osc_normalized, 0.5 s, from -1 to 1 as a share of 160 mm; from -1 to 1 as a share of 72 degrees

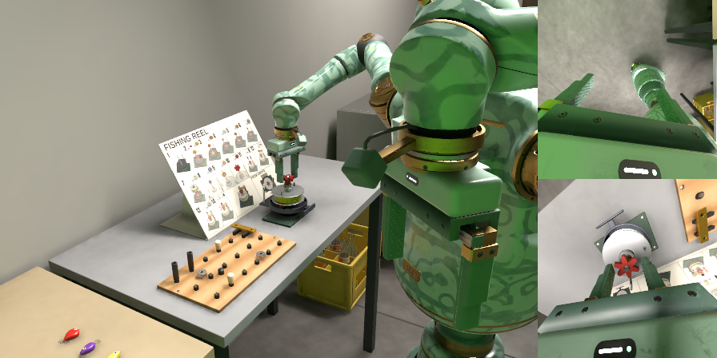R 220 -561 130, 1 0 -100, 91 41 1, 47. L 390 372 400, 0 0 -100, 0 -100 0, 110. Base. Camera 639 707 670, -25 -89 -38, -96 29 -4

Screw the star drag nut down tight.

[-0.004, 0.004, -0.001, 0.000, 0.003, -0.623, 0.54, 0.000, 0.000, 0.000, 0.000, 0.000, 0.000, -1.00, 0.000, 0.000, 0.000]
